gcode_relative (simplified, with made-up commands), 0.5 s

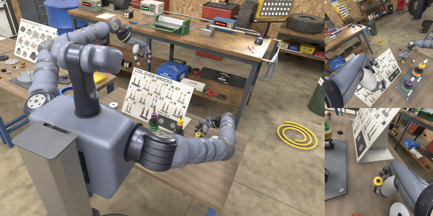R 620 -256 782, -27 25 -93, 70 72 -1, 13, tips 15 26 124, 15 65 125, 7 43 67, -10 40 59, -21 40 54. L 581 81 1182, -20 -35 -92, -86 50 -1, 28, tips 15 -17 124, 15 -77 125, 6 -43 74, -10 -40 66, -21 -39 59. Base. Camera -372 -400 1687, 75 29 -60, 39 -92 5

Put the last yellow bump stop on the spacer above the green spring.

T1 G91 G1 X-13.6 Y24.6 Z60.6 A0.5 B0.1 C0.0 S0.0
T1 M100 (thumb) -1.0 -6.0 2.0
T1 M100 (index) -0.9 6.1 2.0
T1 M100 (middle) 0.1 1.1 -1.9
T1 M100 (ring) -0.9 2.3 -0.9
T1 M100 (little) -1.0 0.3 -1.5
T2 G91 G1 X0.0 Y0.0 Z0.0 A0.0 B0.0 C0.0 S28.6
